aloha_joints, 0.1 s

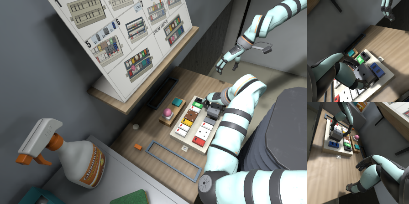R joints 33 74 -55 128 63 -48 35, 373 -208 121, 0 0 -100, 71 71 0, 51, tips 13 7 104, 18 71 105, 4 71 105. L joints 40 21 -66 117 51 -121 124, 346 -9 92, -9 -9 -99, -100 0 9, 40, tips 12 -13 105, 17 -64 105, 3 -65 105. Torso joints 291. Base. Camera 269 408 671, 43 -44 -79, -82 -56 -14
[0.694, 0.370, -1.151, 2.048, 0.891, -2.108, 2.164, 0.49, 0.012, -0.013, 0.105, 0.017, -0.064, 0.105, 0.003, -0.065, 0.105, 0.583, 1.299, -0.961, 2.225, 1.094, -0.845, 0.613, 0.63, 0.013, 0.007, 0.104, 0.018, 0.071, 0.105, 0.004, 0.071, 0.105, 0.291, 0.000, 0.000, 0.000]

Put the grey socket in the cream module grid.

[0.694, 0.370, -1.154, 2.044, 0.886, -2.100, 2.162, 0.31, 0.013, -0.035, 0.100, 0.017, -0.051, 0.102, 0.003, -0.057, 0.103, 0.583, 1.299, -0.961, 2.225, 1.094, -0.845, 0.613, 0.64, 0.013, 0.007, 0.104, 0.018, 0.071, 0.105, 0.004, 0.072, 0.105, 0.291, 0.000, 0.000, 0.000]
